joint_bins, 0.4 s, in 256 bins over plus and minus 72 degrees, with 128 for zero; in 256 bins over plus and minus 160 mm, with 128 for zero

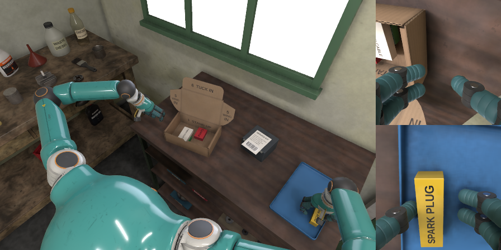R joints 88 111 -82 101 103 -64 -75, 428 -533 843, 9 -1 -100, 10 100 0, 42, tips 0 -30 145, 12 29 146, -12 29 147. L joints 97 85 -62 121 86 -68 -24, 520 207 933, 37 -22 -90, -1 97 -24, 27, tips 0 23 145, 12 -22 147, -12 -22 147. Torso joints 396. Base. Camera -66 -305 1735, 57 34 -75, 47 -88 -4

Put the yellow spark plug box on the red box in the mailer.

128 128 128 128 128 128 128 44 128 135 127 128 122 127 128 121 127 128 128 128 128 128 128 128 57 128 128 128 128 128 128 128 128 128 128 128 128 128
